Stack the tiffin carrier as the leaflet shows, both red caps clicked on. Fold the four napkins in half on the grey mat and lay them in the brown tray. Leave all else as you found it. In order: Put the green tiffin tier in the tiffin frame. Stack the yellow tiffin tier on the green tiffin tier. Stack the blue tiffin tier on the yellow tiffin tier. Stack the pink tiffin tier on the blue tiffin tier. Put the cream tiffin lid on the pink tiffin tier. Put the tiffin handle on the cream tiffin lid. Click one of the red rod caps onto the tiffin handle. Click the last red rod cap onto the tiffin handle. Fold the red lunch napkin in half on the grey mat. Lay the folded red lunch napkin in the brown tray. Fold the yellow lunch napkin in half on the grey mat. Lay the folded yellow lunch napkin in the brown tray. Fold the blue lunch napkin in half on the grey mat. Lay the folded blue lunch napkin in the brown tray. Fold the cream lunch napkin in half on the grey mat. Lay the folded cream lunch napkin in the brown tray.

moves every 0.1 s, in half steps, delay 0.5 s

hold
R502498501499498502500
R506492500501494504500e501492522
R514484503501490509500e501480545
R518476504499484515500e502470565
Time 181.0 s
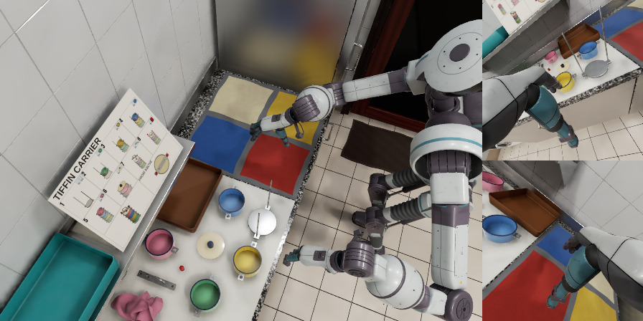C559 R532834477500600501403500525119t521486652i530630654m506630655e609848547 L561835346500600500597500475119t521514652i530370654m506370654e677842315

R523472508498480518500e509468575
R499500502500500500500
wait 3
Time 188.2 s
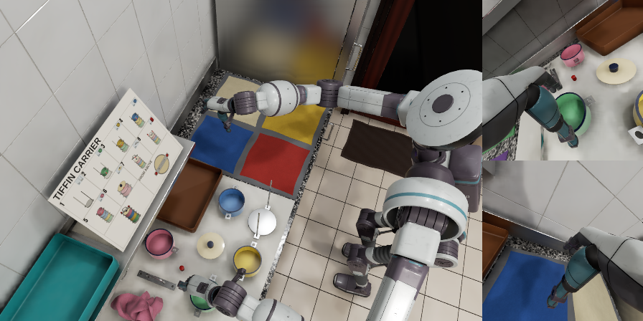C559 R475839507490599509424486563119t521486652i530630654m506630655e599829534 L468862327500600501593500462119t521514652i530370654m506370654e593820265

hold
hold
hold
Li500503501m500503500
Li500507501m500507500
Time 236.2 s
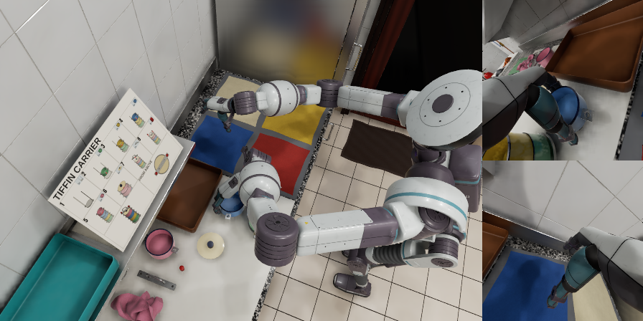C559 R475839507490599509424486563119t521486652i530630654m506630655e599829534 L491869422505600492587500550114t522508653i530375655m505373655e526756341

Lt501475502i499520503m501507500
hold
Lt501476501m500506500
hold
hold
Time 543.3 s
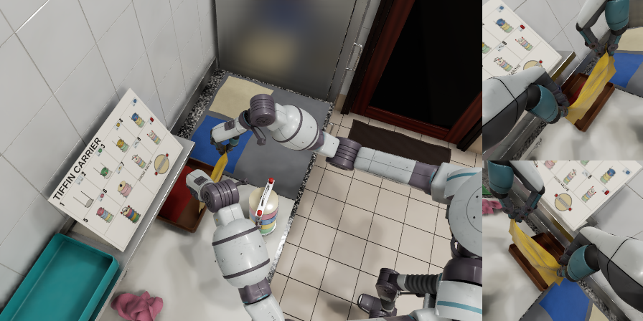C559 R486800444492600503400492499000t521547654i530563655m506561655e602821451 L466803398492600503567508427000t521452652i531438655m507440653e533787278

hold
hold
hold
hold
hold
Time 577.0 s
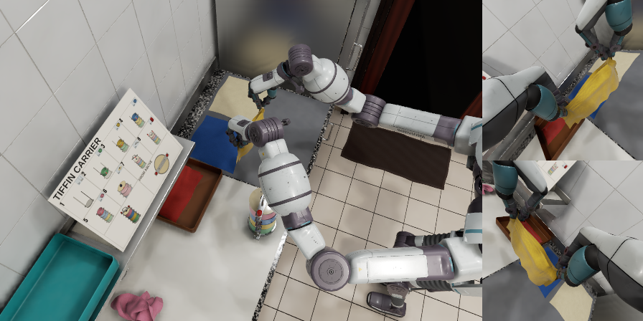C559 R519793491492600504400492499000t521544652i531558653m506556653e633817500 L499796446492600503567508426000t518453654i526436655m505437655e565786329

B509541501
B508540501
B508538500
B507536500
B507534501
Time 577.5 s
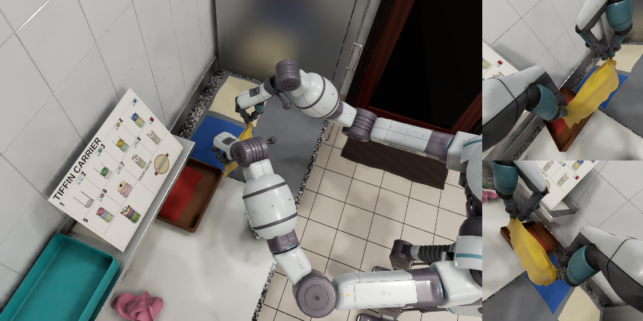C559 R507793473492600504400492498000t521544652i531558653m506556653e621817483 L487796428492600503567508427000t518453654i526436655m505437655e554786312

B506531501
B506528501
B505524500
B504520500
B503516500
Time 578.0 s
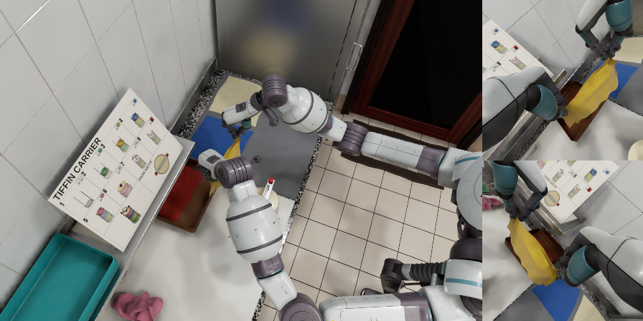C559 R495793456492600504400492498000t521544652i531558653m506556653e610817466 L475796411492600503568508427000t518453654i526436655m505437655e542786295

B503513500
B502508500
hold
hold
hold
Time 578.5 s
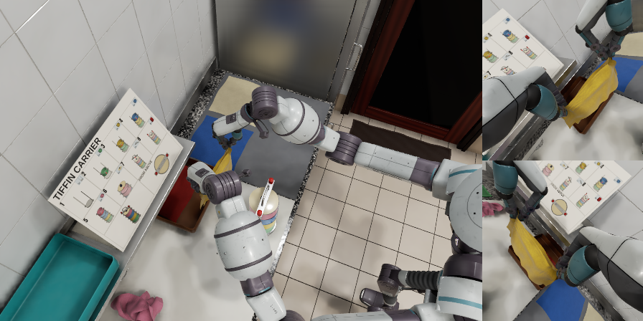C559 R488793445492600504400492498000t521544652i531558653m506556653e601817454 L468796400492600503568508427000t518453654i526436655m505437655e535786283

hold
hold
hold
hold
hold
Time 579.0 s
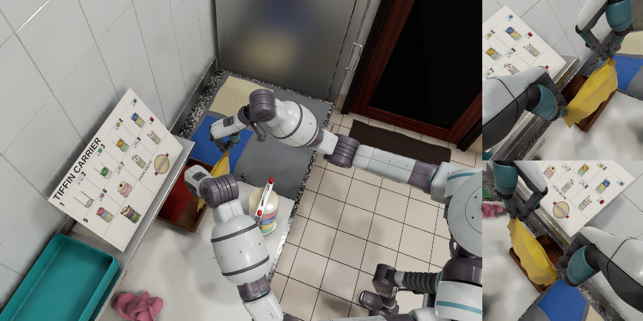C559 R486793443492600504400492498000t521544652i531558653m506556653e599817451 L466796397492600503568508427000t518453654i526436655m505437655e533786280

hold
hold
R500500500
hold
hold
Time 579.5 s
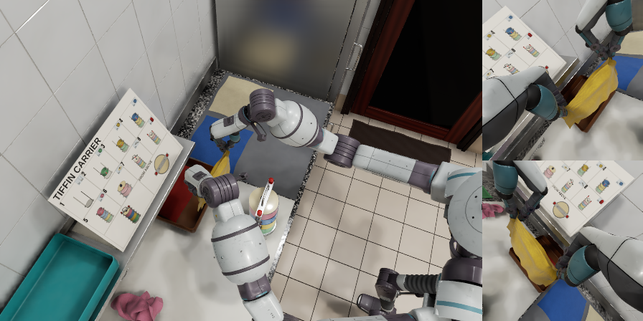C559 R486793442492600504400492498000t521544652i531558653m506556653e599817451 L466796397492600503568508427000t518453654i526436655m505437655e533786280

L500500500
hold
hold
R500508500 L500508500
R500518500 L500518500
R502532501 L500530500
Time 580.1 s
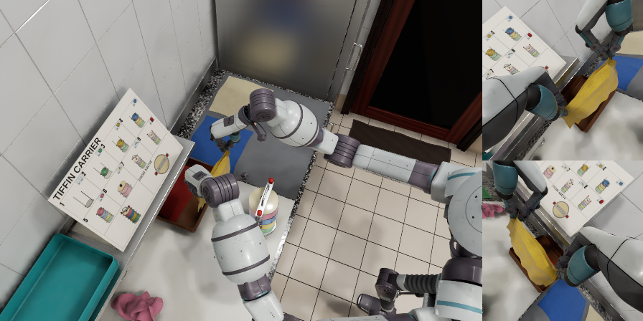C559 R486793443492600504400492498000t521544652i531558653m506556653e599817451 L467796398492600503568508427000t518453654i526436655m505437655e533786280

R502538501499500497500 L502538501499500497500
R502548501 L502548501
R500554500 L502554501
R502560501498500499500 L502560501
R503558499 L503558503499500497500
R502556501499500497500 L503558503e505522493
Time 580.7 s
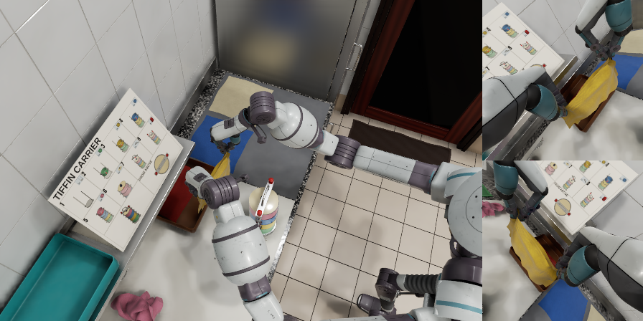C559 R486797442492600504400492498000t521544652i531558653m506556653e600819451 L467800398492600503568508427000t518453654i526436655m505437655e533788280

R502558501 L502556501
R500556500499502497500 L502558501501502498500
R501560498 L502560501
R500556500498500499500 L500558500
R502560501 L500558500498500499500
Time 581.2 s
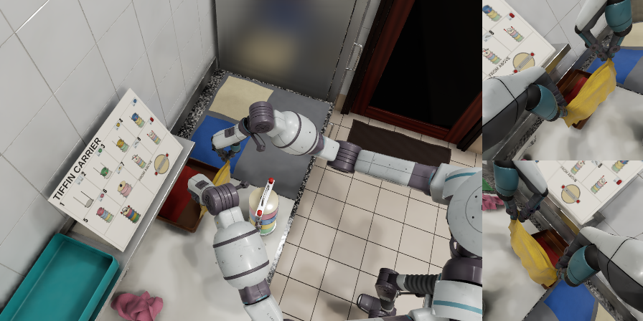C559 R487811442494600503400494498000t521544652i531558653m506556653e604827451 L468814398494600502568505427000t518453654i526436655m505437655e534795279

R502558501 L500558500
R500558500501500498500 L499556502e503520497
R497556501 L497556501501500498500e504520495
R493556502 L493556502
R483550507501500504500 L483552507502500505500
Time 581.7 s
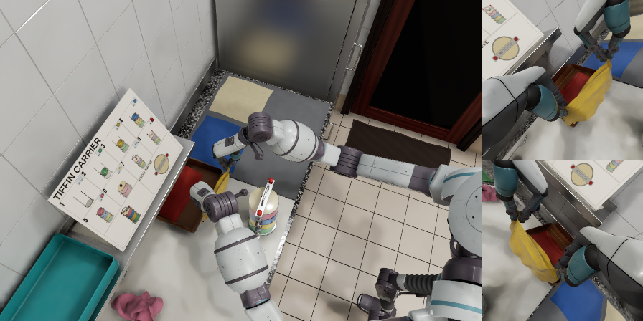C559 R487826442495600502400495499000t521544652i531558653m506556653e608835450 L468829398495600502567505426000t518453654i526436655m505437655e535802277

R473544511505500510500 L473544511504500512500
R465534515507500515500 L464532517507500515500
R457526519508500518500 L457526519509500516500
R455518520508500520500 L454520522508500518500
R454520522508500520500 L452518521508500520500
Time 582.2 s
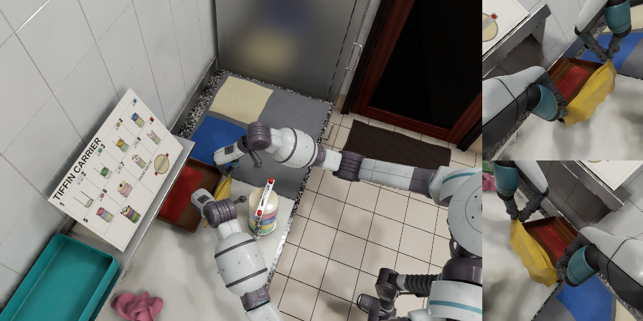C559 R486840443496600502400496499000t521544652i531558653m506556653e612842449 L467843399497600502568504426000t518453654i526436655m505437655e536807277

R454520522508500520500 L454520522510500520500e503514514
R454522522508500520500 L455522520510500520500
R455522520508500518500 L455524520508500518500
R455526518507500515500 L454524522506500513500
R455528520505500515500 L454526522506498513500
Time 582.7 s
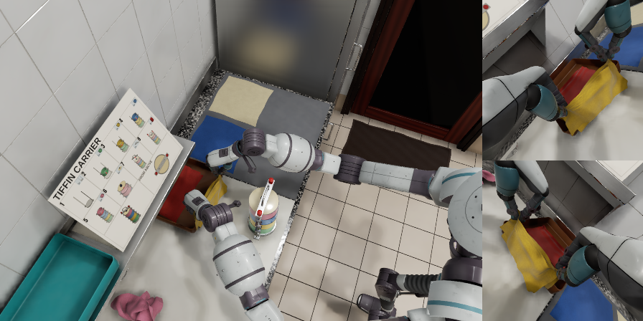C559 R475848447483598507401483498000t521544652i531558653m506556653e613845447 L457850403483598507566517427000t518453654i526436655m505437655e537813280

R455530520505500515500 L454528522506498513500
R457532521504502512500 L457532519506500513500
R459532519505502510500 L457532519505500510500
R460534517504500508500 L462536518504500508500
R462538516504500508500 L464538517502500507500
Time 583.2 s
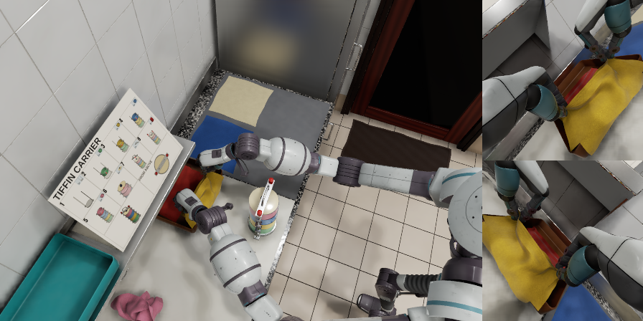C559 R463853452470594513405470496000t521544652i531558653m506556653e612846444 L444856408470594513563530428000t518453654i526436655m505437655e538817285

R467536516 L467538516502500505500
R474534512 L472534513502500505500
R480522510501500503500 L478524509
R485516505501500503500 L485516505
R492508504 L492506504
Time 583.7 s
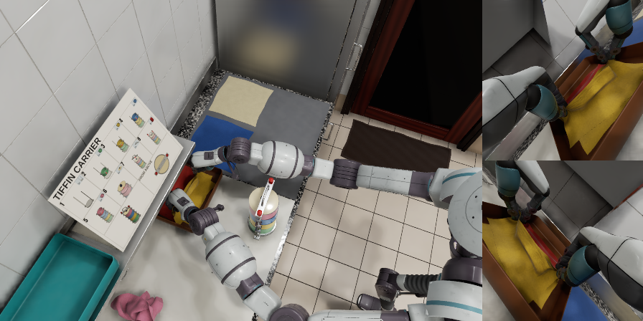C559 R452862457462591516407462495000t521544652i531558653m506556653e608844440 L433864413463591516560537430000t518453654i526436655m505437655e540820295

L497502501
hold
hold
hold
Lt506473490m502509496
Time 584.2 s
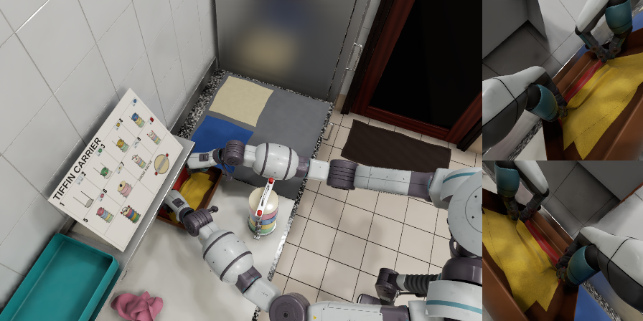C559 R446868460460590517408460495000t521544652i531558653m506556653e604841438 L427871416460590517559540430000t518453654i526436655m505437655e541821304

Lt505487495i504506498m501496499
Lt503517500i504478502m500478501
Lt503533500i503458500m500455501
Lt502539500m500462500
Lt500528499i500478498m500478498
Lt501517498i500490498m500492498
Lt501513499i500495499
Lt501511499m500498500
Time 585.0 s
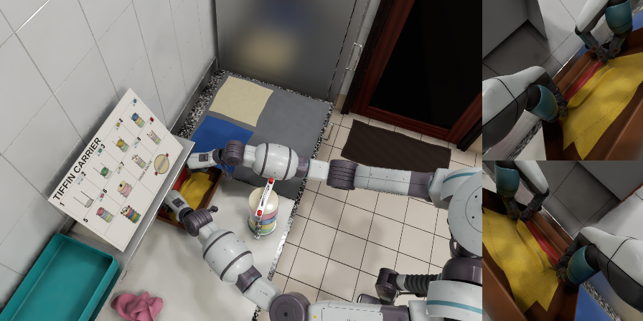C559 R446868460460590517408460495000t521544652i531558653m506556653e604840437 L427871416460590517559540430000t520453653i529434655m506431655e541821305

Lt501511500
hold
hold
Lt502508500
L500508500501498498500
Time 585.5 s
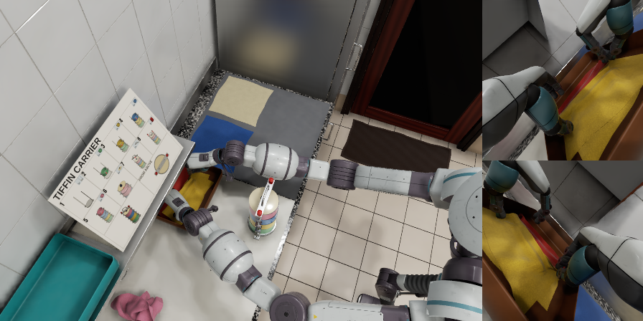C559 R446868460460590517408460495000t521544652i531558653m506556653e604840437 L427870416460590517559540430075t521489653i530393654m506392654e541821305

L503504499499496496500e498494499
L504500499500496494500
L504496499500496494500t502505500
R500502500 L506494502500496494500t501501500
L504490501500496494500t501500500
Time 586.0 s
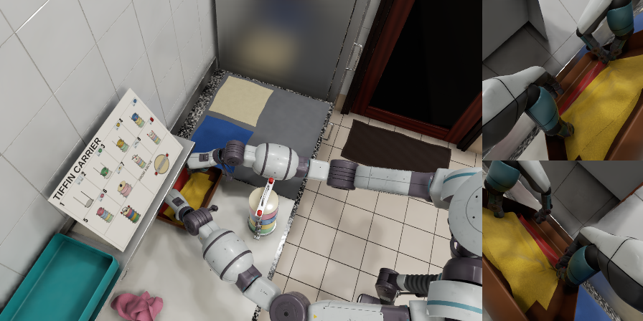C559 R446868460460590517408460495000t521544652i531558653m506556653e604840437 L427870416460590517559540430080t521493653i530392654m506392654e541820305

L504488501500496494500t499496500
L504490501498496493500t499494500
L504492501498496493500
L502496501498496493500
L500500500498496493500
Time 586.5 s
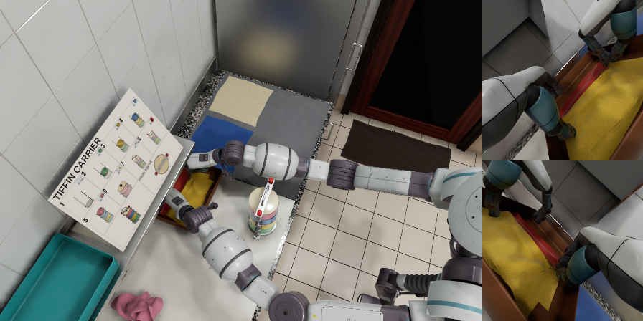C559 R446868460460590517408460495000t521544652i531558653m506556653e604840437 L428869416464592515564536432087t522499653i530392654m506392654e540819305

L500502500498498493500
L499504497498498493500
L499506497498498493500
L500508500498496495500
L500506500498496495500
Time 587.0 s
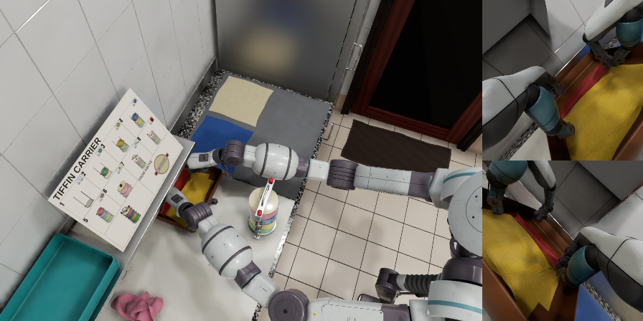C559 R446868460460590517408460495000t521544652i531558653m506556653e604840437 L429867416469594513568532434081t522493653i530392654m506392654e540817306

L500504500498498495500
hold
hold
hold
hold
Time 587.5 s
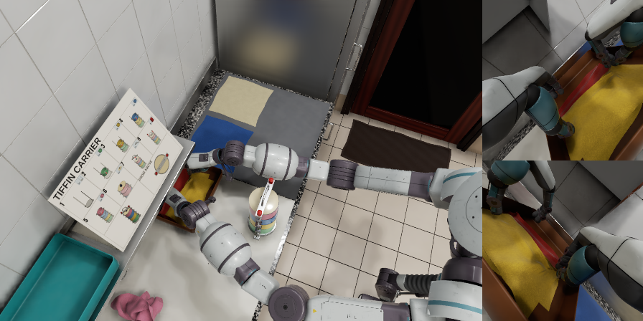C559 R446868460460590517408460495000t521544652i531558653m506556653e604840437 L430868416474596511571527435081t522493653i530392654m506392654e540816309

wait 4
R499500502 L495498502
R497500503 L492496506
R494500504 L486494510501500503500
R494500506 L483492513
R494500506 L478494515501500503500
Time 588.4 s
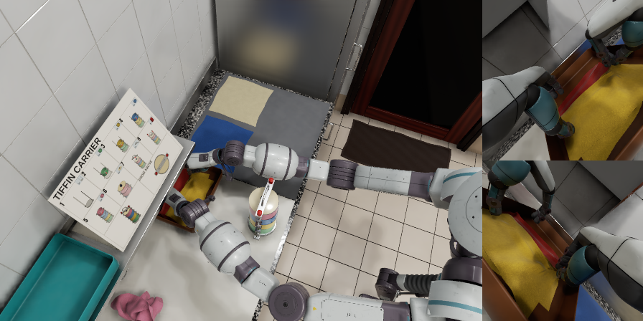C559 R446868460460590517408460495000t521544652i531558653m506556653e604840437 L430869416476597510572525435081t522493653i530392654m506392654e540815311

R493500508 L475496517501500503500
R493500508 L477504517501500504500
R493500508 L478504515
R494500504 L483504511
R495500502 L491504507
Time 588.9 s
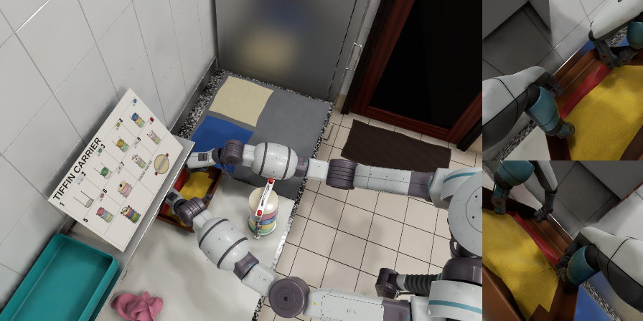C559 R445869461460590517408460495000t521544652i531558653m506556653e603839437 L426867417475596511572526436081t522493653i530392654m506392654e540813315

R497498501 L495502502
L497500501
hold
hold
hold
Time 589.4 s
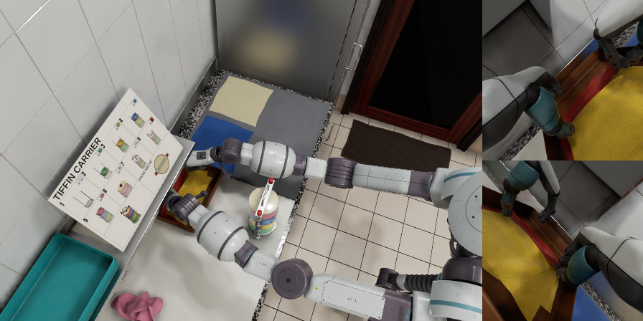C559 R444869463460590517408460495000t521544652i531558653m506556653e601836437 L421868421474596511572527436081t522493653i530392654m506392654e543809328

hold
L498502499
L498504499
hold
L499502502
L499502502
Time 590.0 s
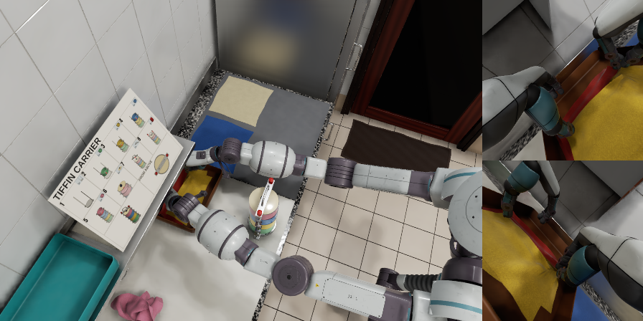C559 R443868463460590517408460495000t521544652i531558653m506556653e600836437 L421868421473596511571527436081t522493653i530392654m506392654e543808330

L499504502
hold
L497504501501500503500
L497502501502500505500
L495502502504500508500
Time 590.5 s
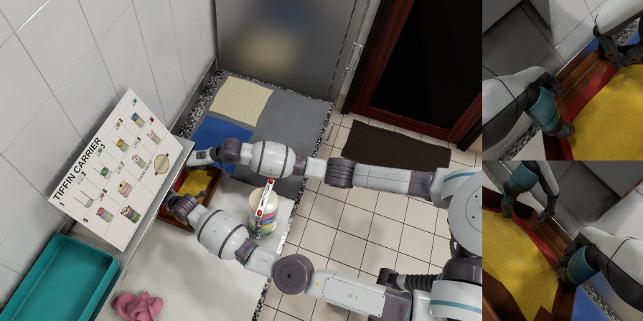C559 R443868463460590517408460495000t521544652i531558653m506556653e600836437 L421869421473596511571527436081t522493653i530392654m506392654e544808331

L494500504504500508500
L495500507504500506500
L496502505504500506500
L494502504502500507500
L494502504502500507500
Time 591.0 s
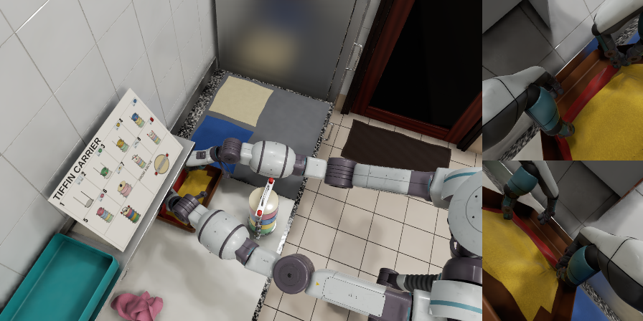C559 R443868463460590517408460495000t521544652i531558653m506556653e600836437 L420870422471595512571530436081t522493653i530392654m506392654e544809332

L494500506504500508500
L494502504504500508500
L494502504504500508500
L494500504504500508500
L494500504504500508500
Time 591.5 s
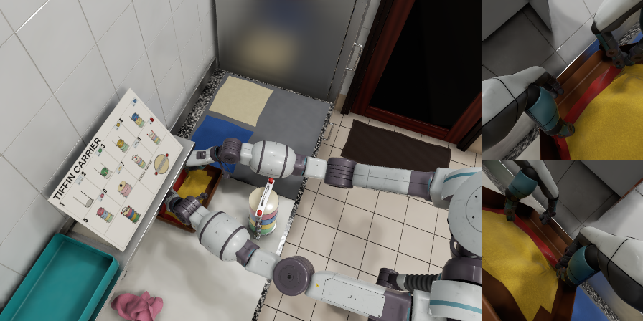C559 R443868463460590517408460495000t521544652i531558653m506556653e600836437 L418870423466593515569535437081t522493653i530392654m506392654e544811330

L494500504504500508500
L494502504502500507500
L494502506502500507500
L496502505502500505500
Lt500499500
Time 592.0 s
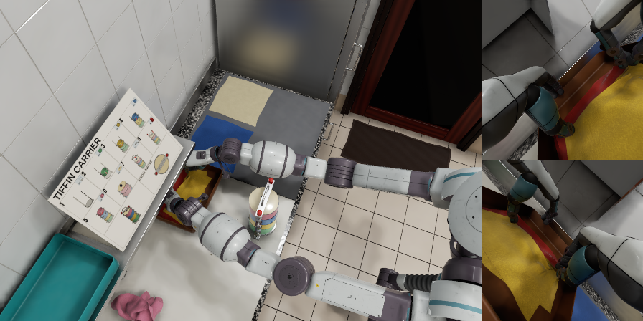C559 R443868463460590517408460495000t521544652i531558653m506556653e600836437 L417870424460590517566542438081t522493653i530392654m506392654e545812331

hold
hold
L501496498t500500501
L502488494
L505480491501500498500
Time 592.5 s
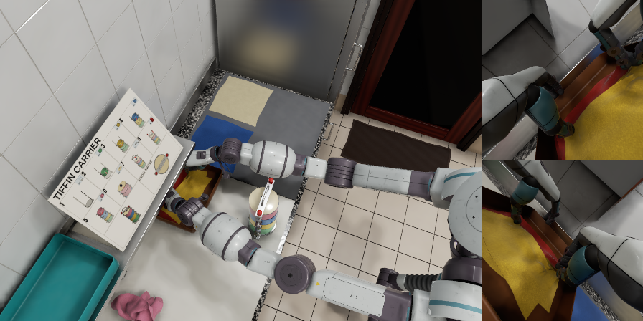C559 R443868463460590517408460495000t521544652i531558653m506556653e600836437 L416869426455587519564546439080t521493653i530392654m506392654e545813332

L510474489499500496500
L514480484499498491500t500500499
L518490479498496489500
L522500474497494486500
L523502472495494483500
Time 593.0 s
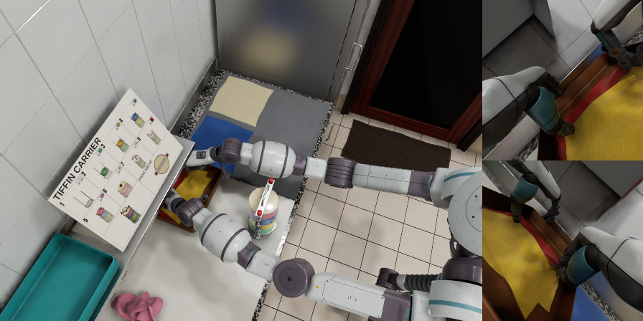C559 R443869463460590517408460495000t521544652i531558653m506556653e600836437 L416868425455587519564546439080t521492654i530392654m506392654e545813330

L525504471496492482500
L523506470495492483500
L521508476495494483500
L518510479497494484500
L516514485498494487500
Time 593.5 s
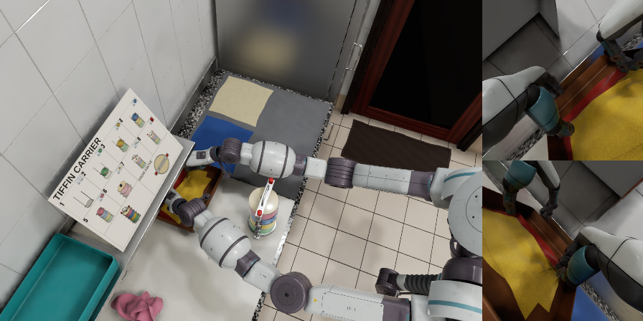C559 R443868463460590517408460495000t521544652i531558653m506556653e600836437 L420865420462591516570539440080t521492653i530392654m506392654e542816319

L514522484497494490500
L509520486498496493500
L506516489498496495500
hold
L502504501
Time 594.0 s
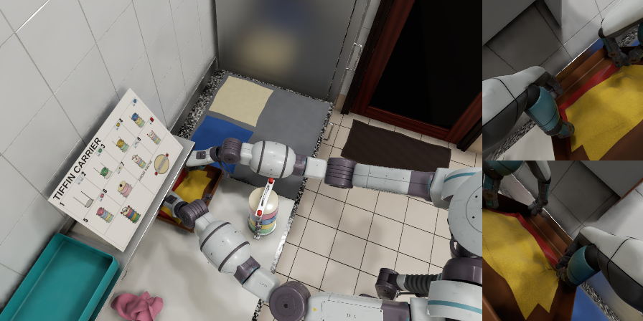C559 R443868463460590517408460495000t521544652i531558653m506556653e600836437 L426867413475596511578527444080t521492653i530392654m506392654e541817311

hold
hold
hold
hold
hold
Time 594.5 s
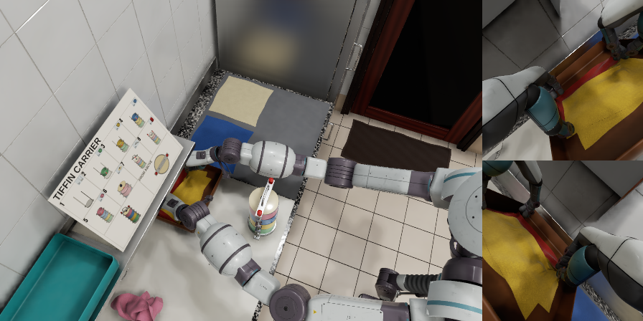C559 R443868463460590517408460495000t521544652i531558653m506556653e600836437 L428871411479597509581523446080t521492653i530392654m506392654e541819310

L500502500
L498504499
hold
L500504500
hold
L500504500
hold
L497504501
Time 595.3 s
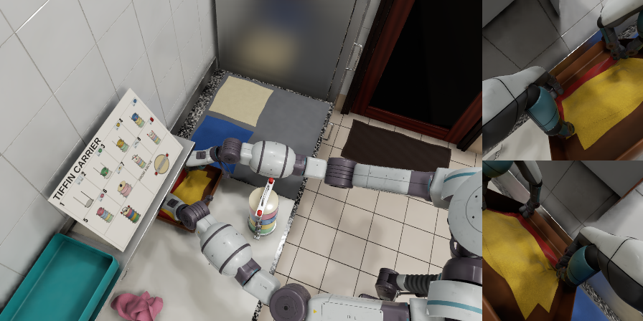C559 R443868463460590517408460495000t521544652i531558653m506556653e600836437 L428871411479597509581523446080t521492653i530392654m506392654e541819310

L499504502
L503504499
L507506498
L508506496501500498500t501500501
L508504496t501501501
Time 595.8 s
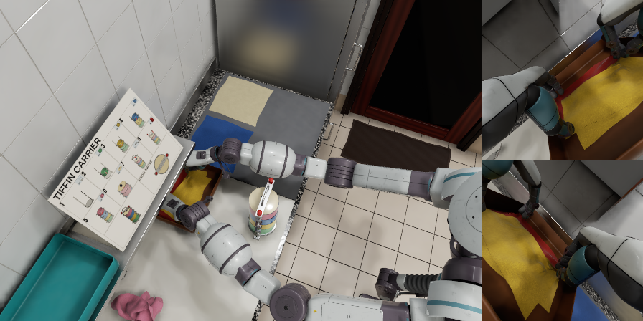C559 R443868463460590517408460495000t521544652i531558653m506556653e600836437 L428872411479597509581523446080t521492653i530392654m506392654e541819310

L508506494t501502501
L508506496498500499500
L508506496t501504500
L510506497
L510506497501500498500
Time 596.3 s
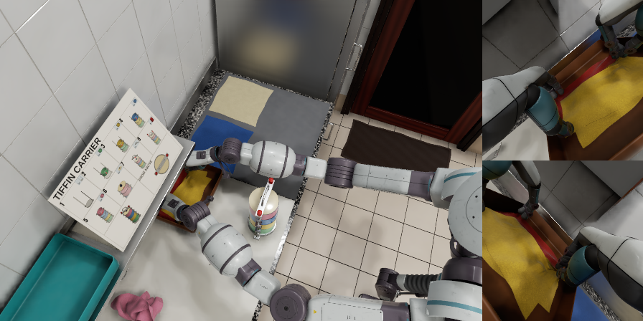C559 R443868463460590517408460495000t521544652i531558653m506556653e600836437 L429872411480597509581522446078t521491653i530392654m506392654e541820310

L510506497t501504499
L508506496
L508506496500500500500
L508504496
L508504496498500499500t500503500
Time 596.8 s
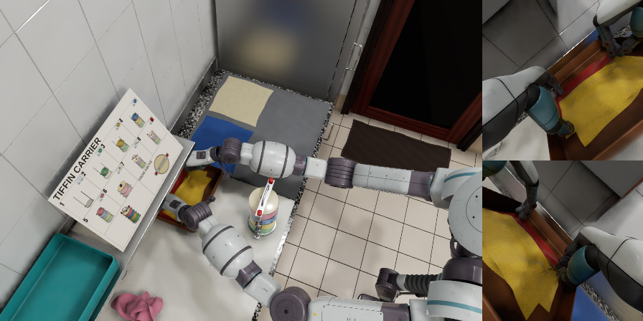C559 R443868463460590517408460495000t521544652i531558653m506556653e600836437 L431872410481598508582521446079t521491654i530392654m506392654e541820307

L508506494
L508504496
L505504498
Lt500501500
hold
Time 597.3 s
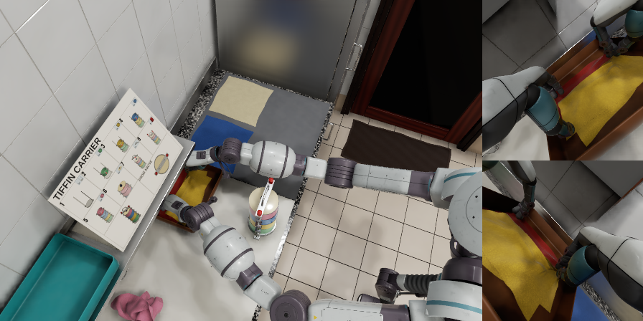C559 R443868463460590517408460495000t521544652i531558653m506556653e600836437 L434873409482598508582520446081t522493653i530392654m506392654e541821305

hold
R502492501 L500496500502502501500t500496500i500505500m500503500
R504484499 L502488501t500492500i500508500m500507500
R512472496 L500472500502504505500t500489500i500511500m500510500
R518464492 L501460503502504507500t500488500i500511500m500511500
R527458489 L507450498502506507500t500490500i500505500m500505500
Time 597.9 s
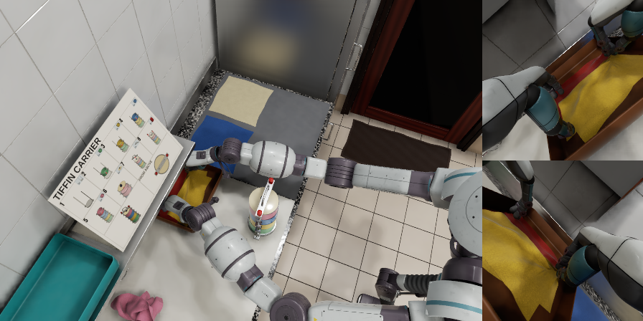C559 R443868463460590517408460495000t521544652i531558653m506556653e600836437 L435873408482598507582519446081t522494653i530392654m506392654e541822304

R533456486499500497500 L517448495502506507500t500497500i500504500m500505500
R536456488 L525450490502508507500t500498500m500503500
R535452485497500497500 L532452488502510507500t499500500m500501500
R537456486 L533454484500510506500t500491499i500506499m500503499e495492449
R537454486499498496500 L535456485500508506500t500499500i500501500m500501500e496490452
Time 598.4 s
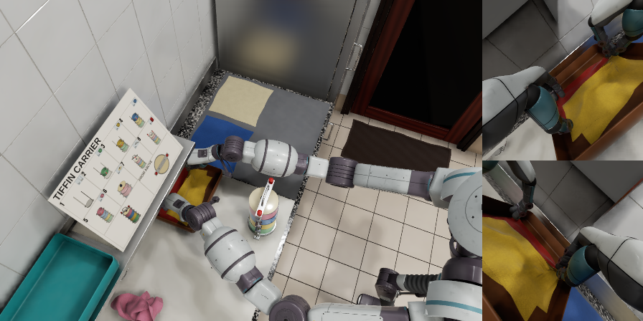C559 R446862462460590517408460495000t521544652i531558653m506556653e603838439 L435867409479597509580522444058t522482653i530404654m506403655e541821301

R538456484498498493500 L537456486499508504500t500495500i500503500m500503500
R538458482495500490500 L539460486497508501500t500503501i500497501m500499501
R540464483495500490500 L538460484498508495500m500499500
R540462483495500490500 L538462484495508490500
R540462483496500488500 L539462480493508489500
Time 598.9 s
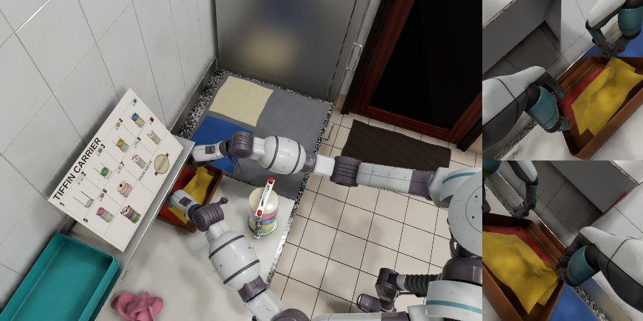C559 R455851458461591516408462496000t521544652i531558653m506556653e608843443 L442854406474596512574528438047t521475653i530409654m506407654e540821291

R541460481494500487500 L540464483493508489500
R540460483494500487500 L539462480493506489500
R540460483494500487500 L538462482493506489500
R536456483495500485500 L536458483495506490500e493472483
R535456485493500485500 L533456486495506490500e492470487
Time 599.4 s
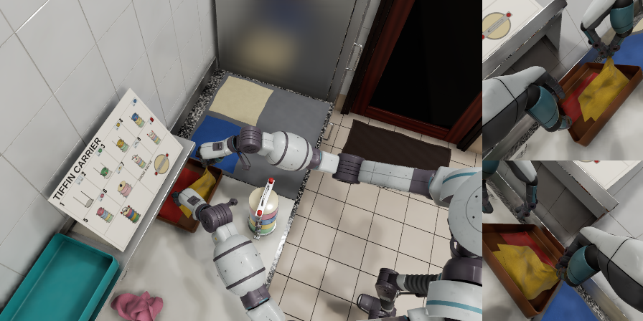C559 R466841454468594514405468497000t521544652i531558653m506556653e612843446 L452844402476597511570525433050t521477654i530407655m506407654e539818281

R533452486493500485500 L526450486496504492500e491468490
R533452486493500485500 L523450489496504494500
R528448487493500485500 L515444493498502495500
R523444489493500485500 L512442496498500495500
R518446492 L510442495
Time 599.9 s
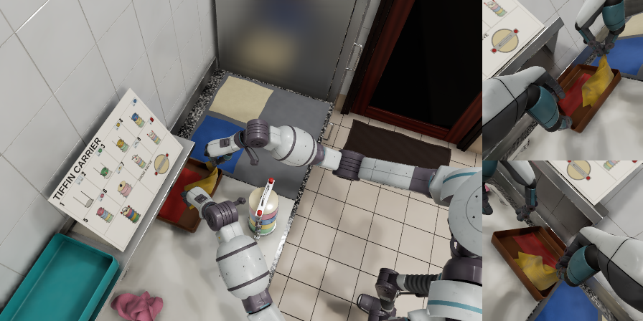C559 R477831449479597510402479498000t521544652i531558653m506556653e612841449 L462834398484599507568516428050t521477654i530407655m506407654e538812276

R513442494 L510442495499500497500
R508442494 L510444495499500497500
R505438498501500498500 L510440497499500497500
R503438499 L508442496
R502440501 L508444496499500497500e494464506
